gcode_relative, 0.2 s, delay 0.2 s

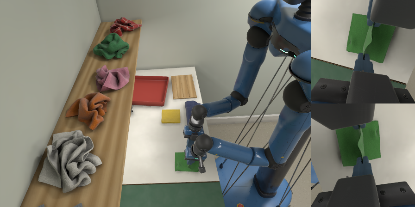R 428 48 835, 23 24 -94, 97 0 24, 2. L 435 140 837, 24 -21 -95, -97 0 -24, 2. Base. Camera 522 790 1855, 6 -73 -68, -100 -1 -8

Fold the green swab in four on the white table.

T1 G91 G1 X7.0 Y-0.7 Z-4.0 A0.4 B5.0 C0.0 S4.8
T2 G91 G1 X7.7 Y-0.8 Z-4.0 A0.2 B5.0 C0.1 S0.0
